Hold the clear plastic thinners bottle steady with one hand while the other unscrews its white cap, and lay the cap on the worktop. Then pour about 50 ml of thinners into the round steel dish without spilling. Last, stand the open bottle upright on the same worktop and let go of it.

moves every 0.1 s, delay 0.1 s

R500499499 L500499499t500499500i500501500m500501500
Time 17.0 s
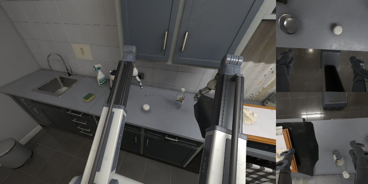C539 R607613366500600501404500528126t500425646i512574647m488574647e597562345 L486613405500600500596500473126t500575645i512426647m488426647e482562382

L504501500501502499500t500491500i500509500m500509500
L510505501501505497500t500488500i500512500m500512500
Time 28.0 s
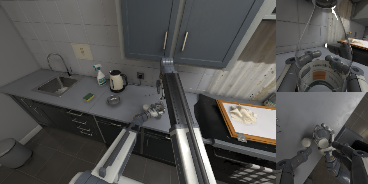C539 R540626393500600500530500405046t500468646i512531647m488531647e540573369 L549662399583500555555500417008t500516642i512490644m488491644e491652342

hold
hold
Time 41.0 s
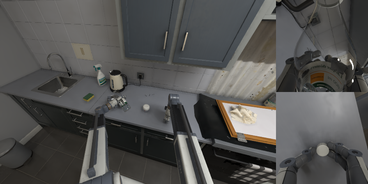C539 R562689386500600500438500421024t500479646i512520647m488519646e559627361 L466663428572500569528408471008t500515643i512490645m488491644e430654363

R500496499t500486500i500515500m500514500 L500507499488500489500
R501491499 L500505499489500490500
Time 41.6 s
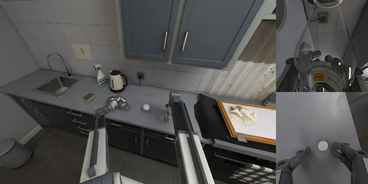C539 R563680386500600500438500421050t500465646i512533647m488533646e559621361 L466668428572500569506400494008t500515643i512490645m488491644e430658363

R512458494 L501501499494500494500
R515459493 L501500499494500495500
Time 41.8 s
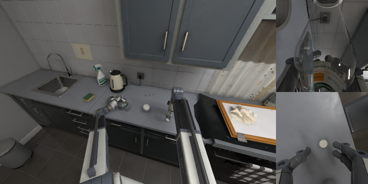C539 R565671385500600500438500421050t500466646i512533647m488533646e561614360 L466668428572500569501400498008t500515643i512490645m488491644e430659363

R518463492 L500499499494500495500
R517469491 L500499499495500496500t500492497i500506498m500505498
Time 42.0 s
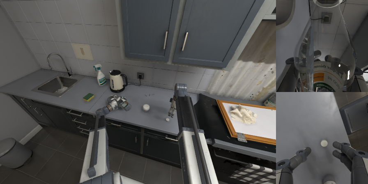C539 R569663383500600500438500421050t500466646i512533647m488533646e563607359 L466669428572500569498400503008t500515643i512490645m488491644e430659363

R513478493 L500498499496500496500
R509486495 L500498499496500496500
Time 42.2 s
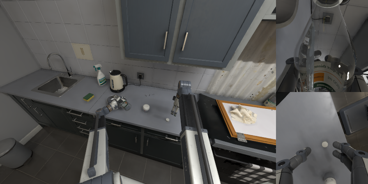C539 R572657382500600500438500421050t500466646i512533647m488533646e566601358 L466669428572500569495400506007t500515643i512491644m488491644e430659363

R505493497 L500498499496500496500
L500498499497500497500
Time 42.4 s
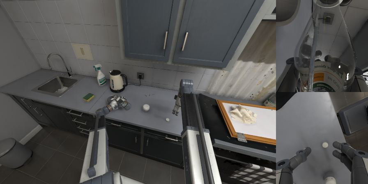C539 R573655381500600500438500421050t500466646i512533647m488533646e568599357 L466669428572500569491401509006t500514643i512491644m488492644e430659363

L500498498498500498500
hold
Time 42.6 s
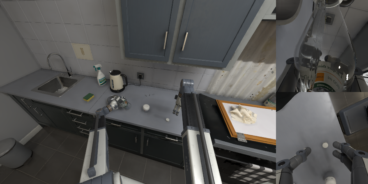C539 R574655381500600500438500421050t500466646i512533647m488533646e568598357 L466669428572500569489401511006t500514643i512491644m488492644e430659363

hold
hold
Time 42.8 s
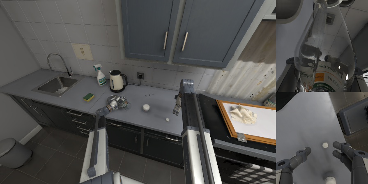C539 R574655381500600500438500421050t500466646i512533647m488533646e568598357 L466669428572500569489401511006t500514643i512491644m488492644e430659363

hold
hold
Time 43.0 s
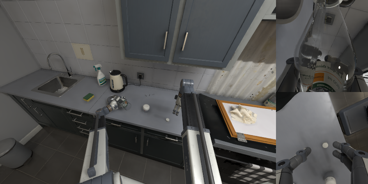C539 R574655381500600500438500421050t500466646i512533647m488533646e568598357 L466669428572500569489401511006t500514643i512491644m488492644e430659363

hold
hold
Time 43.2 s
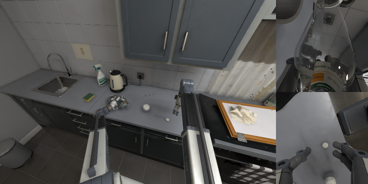C539 R574655381500600500438500421050t500466646i512533647m488533646e568598357 L466669428572500569489401511006t500514643i512491644m488492644e430659363

hold
hold
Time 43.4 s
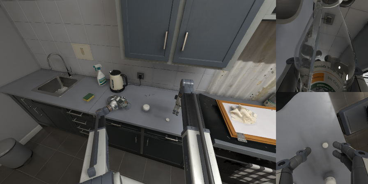C539 R574655381500600500438500421050t500466646i512533647m488533646e568598357 L466669428572500569489401511006t500514643i512491644m488492644e430659363

hold
hold
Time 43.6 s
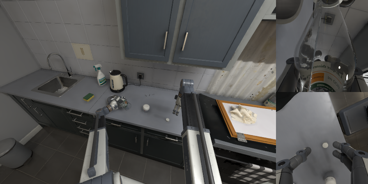C539 R574655381500600500438500421050t500466646i512533647m488533646e568598357 L466669428572500569489401511006t500514643i512491644m488492644e430659363

hold
hold
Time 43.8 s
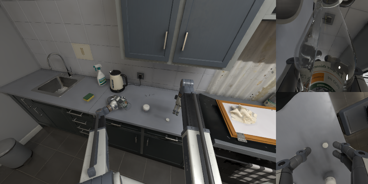C539 R574655381500600500438500421050t500466646i512533647m488533646e568598357 L466669428572500569489401511006t500514643i512491644m488492644e430659363

hold
hold
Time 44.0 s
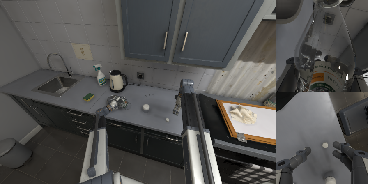C539 R574655381500600500438500421050t500466646i512533647m488533646e568598357 L466669428572500569489401511006t500514643i512491644m488492644e430659363

L500499499501500501500
L500498499503500503500
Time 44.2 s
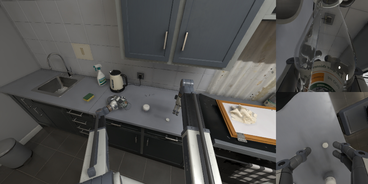C539 R574655381500600500438500421050t500466646i512533647m488533646e568598357 L466669428572500569489401511006t500514643i512491644m488492644e430659363

L500498499505500506500
L500497499508500508500
